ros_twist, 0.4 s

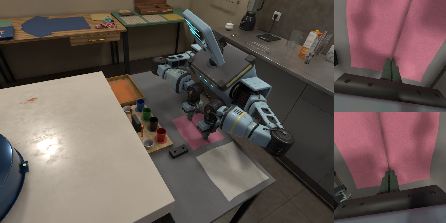R 350 104 813, 0 0 -100, 100 2 0, 2. L 357 270 813, 0 1 -100, -100 -1 0, 2. Base. Camera 934 790 1604, -40 -65 -65, -88 47 7

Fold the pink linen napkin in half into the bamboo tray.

right_twist: {linear: {x: 0.003, y: -0.001, z: 0.025}, angular: {x: 0.00, y: 0.00, z: 0.00}}
right_gripper: {position: 0.000}
left_twist: {linear: {x: -0.002, y: -0.001, z: 0.027}, angular: {x: 0.00, y: 0.00, z: 0.00}}
left_gripper: {position: 0.000}
cmd_vel: {linear: {x: 0.000, y: 0.000}, angular: {z: 0.000}}
